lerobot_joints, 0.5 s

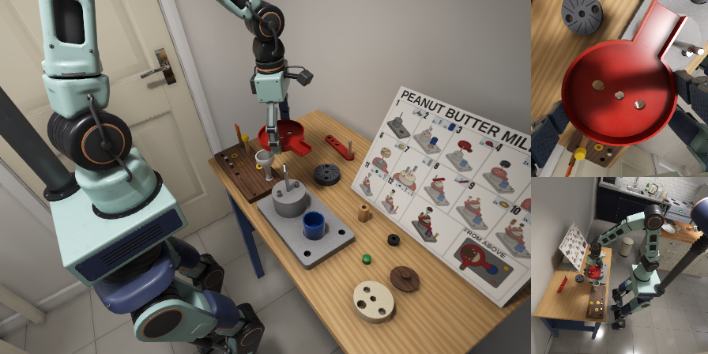R joints -14 18 -22 123 11 40 34, 419 -35 193, 1 1 -100, -76 -65 -1, 124. Torso joints 410. Base. Camera 50 -575 640, 36 65 -67, 79 -59 -16
{"j1.pos": -14.2, "j2.pos": 18.1, "j3.pos": -22.3, "j4.pos": 123.1, "j5.pos": 11.4, "j6.pos": 40.1, "j7.pos": 33.6, "grip.pos": 90, "t1.pos": 409.7, "forward.pos": 0.0, "left.pos": 0.0, "turn_left.pos": 0.0}

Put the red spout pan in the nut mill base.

{"j1.pos": -7.2, "j2.pos": 11.7, "j3.pos": -27.7, "j4.pos": 128.9, "j5.pos": 8.7, "j6.pos": 40.9, "j7.pos": 27.3, "grip.pos": 83, "t1.pos": 409.7, "forward.pos": 0.1, "left.pos": 0.0, "turn_left.pos": 0.0}
